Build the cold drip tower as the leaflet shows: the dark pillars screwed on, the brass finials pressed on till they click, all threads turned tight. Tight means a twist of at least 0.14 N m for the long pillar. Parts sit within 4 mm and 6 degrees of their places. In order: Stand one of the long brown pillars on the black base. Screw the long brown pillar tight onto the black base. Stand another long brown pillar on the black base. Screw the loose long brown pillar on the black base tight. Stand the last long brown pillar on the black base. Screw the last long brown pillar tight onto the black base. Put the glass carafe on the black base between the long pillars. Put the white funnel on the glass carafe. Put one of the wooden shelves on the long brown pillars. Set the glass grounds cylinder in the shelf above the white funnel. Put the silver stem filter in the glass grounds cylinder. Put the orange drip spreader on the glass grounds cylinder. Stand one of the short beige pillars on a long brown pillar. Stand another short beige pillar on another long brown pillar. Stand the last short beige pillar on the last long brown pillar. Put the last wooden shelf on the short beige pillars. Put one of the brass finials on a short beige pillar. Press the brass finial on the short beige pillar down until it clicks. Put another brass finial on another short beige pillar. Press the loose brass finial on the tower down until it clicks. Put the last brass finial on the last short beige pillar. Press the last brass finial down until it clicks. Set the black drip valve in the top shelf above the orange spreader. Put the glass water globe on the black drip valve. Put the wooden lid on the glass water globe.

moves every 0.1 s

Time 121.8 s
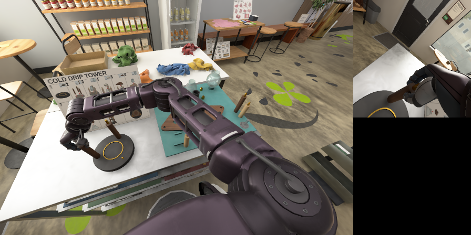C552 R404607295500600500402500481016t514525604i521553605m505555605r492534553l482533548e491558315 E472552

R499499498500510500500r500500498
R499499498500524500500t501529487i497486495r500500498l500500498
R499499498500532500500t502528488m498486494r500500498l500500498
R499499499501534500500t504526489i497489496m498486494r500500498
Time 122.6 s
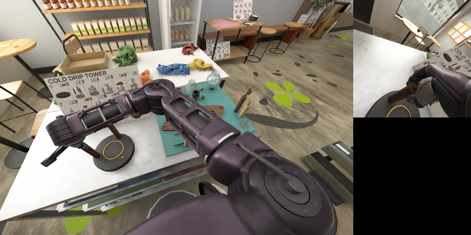C552 R404607294500600500415500552016t506525603i521551605m506556606r492534548l482533544e486557312 E472552

Rt513518494i498495498m499489495r500501499
Rt512517494
Rt510516495m499490496
Rt503507499i499498500m499495499
R501499500500500500500t498500500i500501500m499500500r500499500
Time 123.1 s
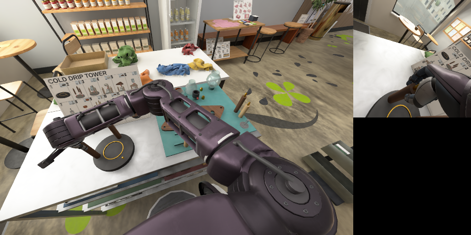C552 R404607294500600500416500554018t509524604i521552605m505556606r492535548l482534543e485557311 E472552

R501499501500489500500t498498500i500502500m500503500
R501500500500474500500t498496500i500504500m500505500
R501500500499465500500t501494500i500507500m501506500r500500503l500500501
R501500500499463499500t504499500i499503500m501497499r500500507l500499505
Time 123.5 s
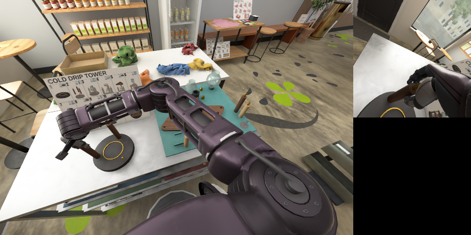C552 R404607294500600500402500519028t508519604i521557605m505562606r492534549l482534544e489557314 E472552

R500500499500466500500t505503500i499500500m500492499r500500507l500498507
R499499499500472501500t504519496i498490498m500491497r500500504l501499504
R499499498500481501500t501505500i500496500m500495500r500500502l501500503
R500499498500490500500t500499500m500501500
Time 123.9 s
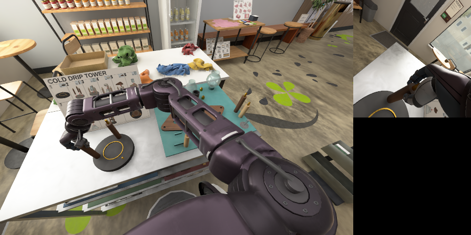C552 R404607294500600500401500483020t513522605i520554605m505555605r492534555l482533549e491558315 E472552

Rt501513496i499496499m500494498l500501500
R500500499500499500500t502527489i498489496m499487494r500500498l500500498
R500500499t504535483i498485494m499483492
Rl500500498
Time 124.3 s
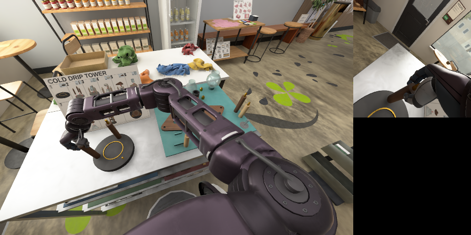C552 R404607295500600500402500481017t513525604i520553605m505555605r492534553l482533548e491558315 E472552

R499499499500510500500i498485494m499483492r500500498l500500498
R499499499500524500500t503533484r500500498
R499499499500532500500r500500498l500500498
R499499499500534500500r500500498
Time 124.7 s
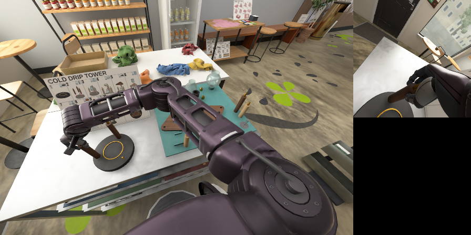C552 R404607294500600500401500516015t507525603i521551604m503555605r492534551l482533546e490557315 E472552

R499499500500535500500e488495493
R500499501501534500500t512533484i497488495m502481491r499500498l500501498
R500499501501525500500
hold
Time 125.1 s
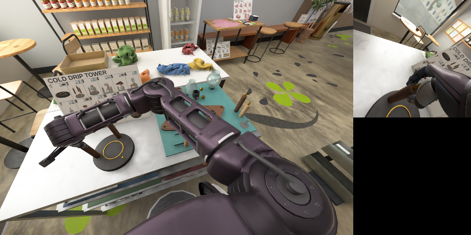C552 R404607295500600500415500553014t504526603i521551604m509555605r491534549l482534544e486556312 E472552

R501499499500503500500t517533484r500501498l500501499
hold
Rt518533483l500501499
Rt516531486i497488496r500501499
Rt508515496i498495498m497492497
Rt500499500i500501500m500501500r500500501l500500501
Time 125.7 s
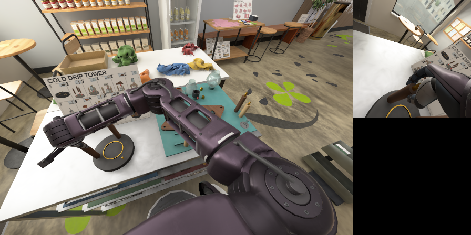C552 R404607294500600500416500554016t504525603i521551604m509556605r492535547l482535543e485556311 E472552

Rt500497500i500502500m501502500r500499501
Rt500496500i500504500m502504500
Rt503487500i501512500m500511499r500500502l500500501
Rt506488501i499515501m498512500r500500502l501498503
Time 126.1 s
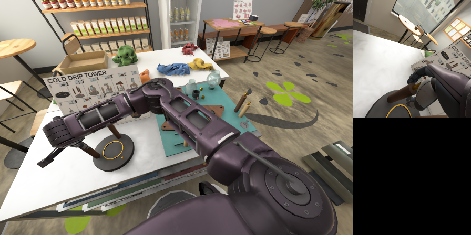C552 R404607294500600500416500554031t505518603i522560605m510563605r492534549l481535544e485556311 E472552

Rt507492501i499511501m497506500r500499505
Ri498503500m496500500r500499504l500499503
Rt503500501m497498500r500500502l500499504
Rr500500502l500499502
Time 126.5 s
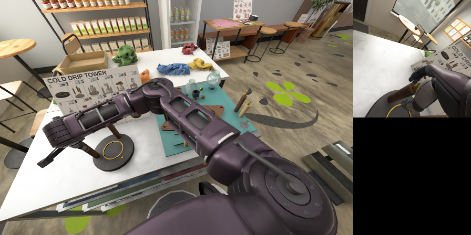C552 R404607294500600500416500554041t511512604i520566605m506566605r492534553l482533549e485556311 E472552

Rt502501500i500499500r500500502l501499502
Rt501501500
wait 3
R500499499
R500495499r500500501
R500488499
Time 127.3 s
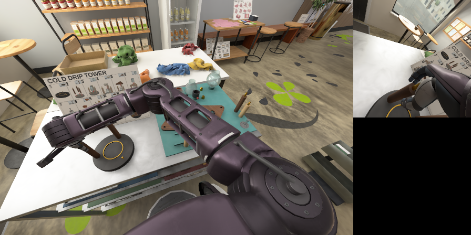C552 R404606294500600500416500554040t512513604i520565605m506566605r492533555l482533550e485556311 E472552

R501477500
R502466500e501476503
R508467502500502500500e506465504
R517474505500504500500e511464506
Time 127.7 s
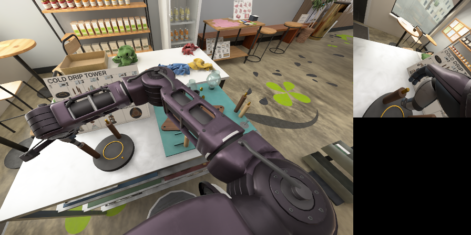C552 R405594295500600500417500555040t512513604i520565605m506566605r492533556l482533550e486546312 E472552

R530485511500507500500e522463510
R542493516500510500500e530461511
R549498519500512499500e536471513
R551500519500512499500e538475511
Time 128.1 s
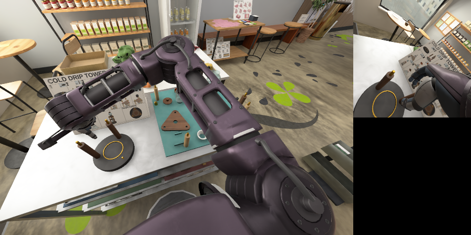C552 R422590302499600500425499566040t512513604i520565605m506566605r492533556l482533550e499532317 E472552

R552501520500512499500e538471506
R552501520500512499500e540475505
R551501519499513499500e541486506
R551501519500513499500e541488504
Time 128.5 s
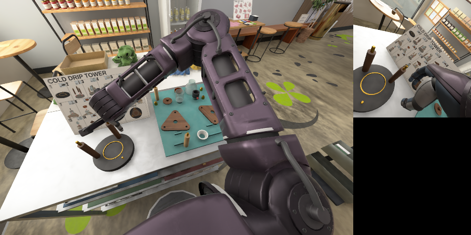C552 R444591311499600500438500579040t512513604i520565605m506566605r492533556l482533550e516522321 E472552

R551501520500512499500e542487501
R551501519500512499500e545493500
R551501519500512499500e548500500
R551501519500512499500e550504498
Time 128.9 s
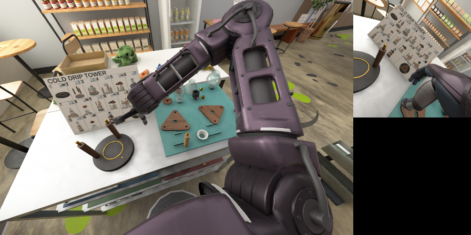C552 R466591320499600500453500589040t512513604i520565605m506566605r492533556l482533550e536520321 E472552

R551501520500513499500e552506495
R550501519500513499500e551509491
R550501519501512499500e551511487
R551501519501512499500e552515484
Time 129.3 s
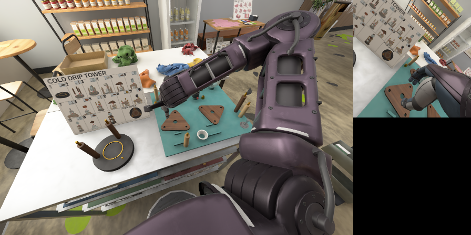C552 R488591329499600500471500596040t512513604i520565605m506566605r492533556l482533550e558523317 E472552

R550501519500512499500e551521481
R550500520500512499500e550524477
R550501519500512499500e546525474
R550501519500512499500e541525472
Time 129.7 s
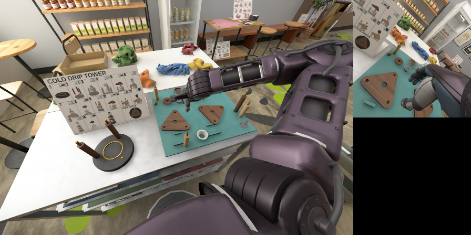C552 R510592337500600500488500599040t512513604i520565605m506566605r492533556l482533550e579533307 E472552

R550501519500512500500
R549500519501513500500
R549500519501513499500
R550501520500512499500
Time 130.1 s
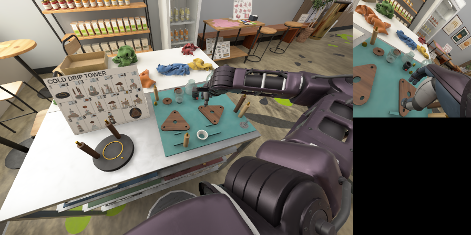C552 R532592346499600500507500600040t512513604i520565605m506566605r492533556l482533550e593546295 E472552

R551501520500512499500
R550500519501512499500
R550500520501512499500e510508484
R550500520500513499500
